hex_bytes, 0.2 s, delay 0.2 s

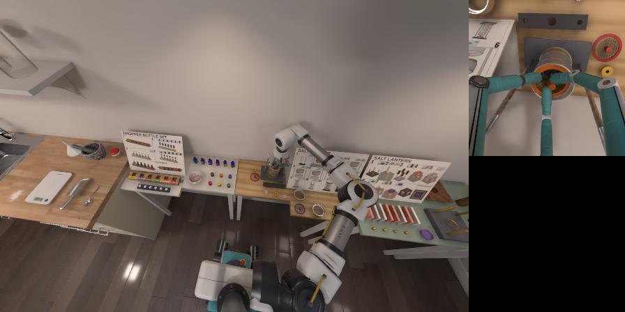R 273 861 518, 12 99 8, -81 5 59, 16, tips 0 -16 198, 11 7 198, -13 7 198. Base. Camera 1879, 0 82 57, 100 0 0

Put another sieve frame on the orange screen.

90960D8AA7D48436C097980076B80288984D80177C84B801800800800
